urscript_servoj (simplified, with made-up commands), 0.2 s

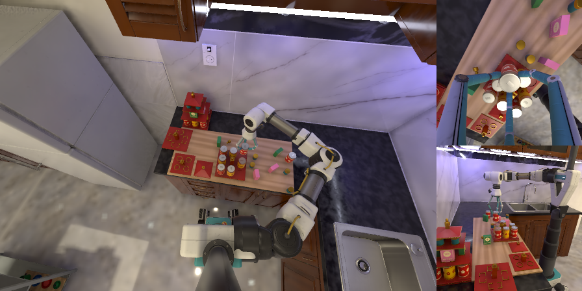R joints 82 44 -83 94 -96 92 51, 525 -162 195, -1 0 -100, -100 3 1, 45, tips 0 -27 198, 25 15 199, -27 16 199. Torso joints 480. Base. Camera 43 -5 1136, 46 1 -89, 2 -100 0
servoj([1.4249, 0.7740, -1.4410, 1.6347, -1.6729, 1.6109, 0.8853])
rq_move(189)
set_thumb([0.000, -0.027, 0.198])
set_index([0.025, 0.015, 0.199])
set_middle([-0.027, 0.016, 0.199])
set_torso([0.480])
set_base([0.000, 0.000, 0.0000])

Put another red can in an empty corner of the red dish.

servoj([1.3491, 0.7699, -1.4685, 1.6173, -1.7345, 1.5265, 0.8721])
rq_move(210)
set_thumb([0.000, -0.009, 0.193])
set_index([-0.001, -0.001, 0.190])
set_middle([-0.001, 0.000, 0.190])
set_base([0.000, 0.000, 0.0003])
